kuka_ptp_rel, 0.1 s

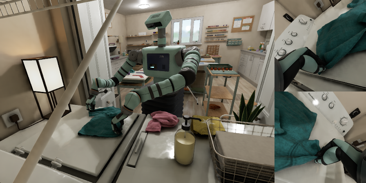R joints 23 37 -12 99 56 -89 47, 519 -297 25, -1 0 -100, 100 4 -1, 0, tips 10 30 106, 18 38 104, 5 42 105. L joints 75 29 -81 65 80 -47 38, 598 31 28, -1 1 -100, -83 56 2, 0, tips 11 -31 105, 18 -40 105, 2 -40 105. Torso joints 342. Base. Camera 1013 470 470, -76 -55 -35, -57 82 -6

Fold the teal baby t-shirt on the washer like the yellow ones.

L: PTP_REL {A1 0.24, A2 0.58, A3 0.29, A4 0.64, A5 -0.08, A6 0.12, A7 -0.39}
